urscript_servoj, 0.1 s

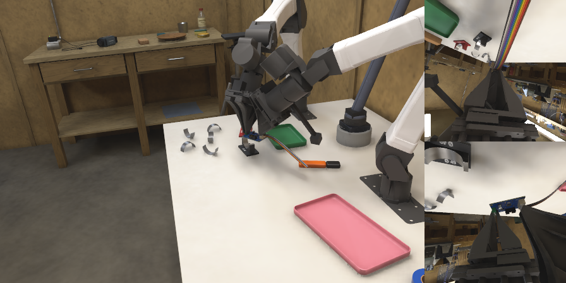R joints 52 20 87 42 97 15, 347 49 109, 41 33 -85, -58 81 3, 6. L joints 31 -20 134 19 70 -11, 310 90 117, 41 -65 -64, 80 59 -9, 16. Camera 564 950 517, -12 -90 -43, -98 17 -8
servoj([0.9018, 0.3484, 1.5118, 0.7408, 1.6868, 0.2553]) # right
rq_move(233) # right
servoj([0.5399, -0.3492, 2.3323, 0.3344, 1.2170, -0.1941]) # left
rq_move(200) # left

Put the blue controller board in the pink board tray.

servoj([0.9042, 0.3484, 1.5118, 0.7410, 1.6858, 0.2496]) # right
rq_move(255) # right
servoj([0.6146, -0.3863, 2.3624, 0.3102, 1.3457, -0.2128]) # left
rq_move(234) # left
